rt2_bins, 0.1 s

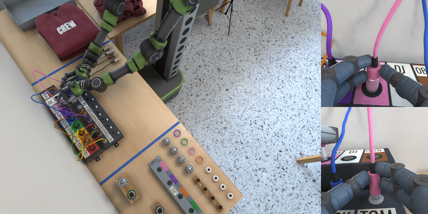R 693 -36 839, 100 0 -1, 0 -100 3, 7, tips 0 -13 144, 12 9 146, -12 12 146. L 767 67 881, 97 0 -25, 0 -100 -2, 9, tips 0 14 144, 12 -11 147, -12 -14 145. Base. Camera 697 696 2020, -29 -22 -93, -77 63 9

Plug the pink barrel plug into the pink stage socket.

0 128 128 128 128 128 128 255 128 128 128 128 128 128 128 128 128 128 128 128 128 128 128 255 128 128 128 128 128 128 128 128 128 128 128 128
